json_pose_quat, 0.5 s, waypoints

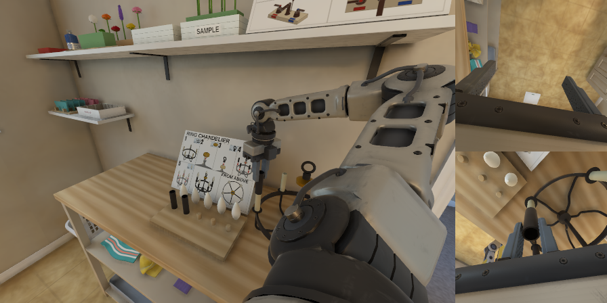R 227 -573 1077, 0 -1 -100, -50 -87 1, 24. L 398 67 1327, 0 0 -100, 0 100 0, 110. Base. Head -62 24. Camera 83 -82 1385, 43 -81 -41, -88 -47 0
{"right": {"position": [0.227, -0.573, 1.077], "rotation": [0.005, 0.966, -0.257, 0.004], "gripper": 0.024}, "left": {"position": [0.398, 0.067, 1.327], "rotation": [0.000, -0.001, 1.000, 0.000], "gripper": 0.110}, "base": [0.000, 0.000, 0.000], "head": [-1.083, 0.418]}

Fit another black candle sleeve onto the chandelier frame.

{"right": {"position": [0.226, -0.574, 1.023], "gripper": 0.020}}
